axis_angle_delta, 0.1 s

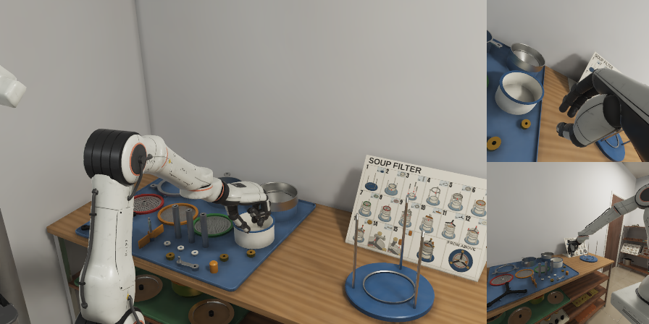R 667 205 168, 25 -4 -97, 96 -9 25, 21, tips 21 46 176, 34 87 178, 9 88 178, -14 57 94, -30 55 85. Base. Camera -316 -809 1036, 62 66 -42, 71 -70 -4

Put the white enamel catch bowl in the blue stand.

position: 1.9 4.0 -1.5; rotation: 0.17 -0.95 -0.28 1.8; gripper: 2.1; thumb: 0.0 -0.1 0.0; index: 0.0 0.0 0.0; middle: 0.0 0.0 0.0; ring: 0.0 0.0 0.0; little: 0.1 0.0 0.0
